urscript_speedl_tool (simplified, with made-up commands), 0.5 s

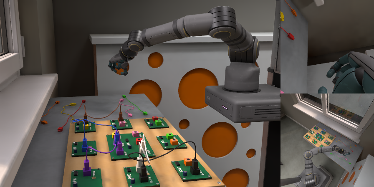R -90 207 1308, 10 86 50, -82 -22 53, 12, tips 14 22 91, 14 57 92, 5 37 62. Base. Camera 1133, 0 22 98, 100 1 0

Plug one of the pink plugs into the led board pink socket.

speedl(in_tool([0.042, -0.015, 0.062, 0.00, -0.54, -0.39]), a=5)
rq_move(215)
set_thumb([0.000, 0.000, 0.000])
set_index([0.000, 0.000, 0.000])
set_middle([0.000, 0.000, 0.000])
set_base([0.000, 0.000, 0.000])
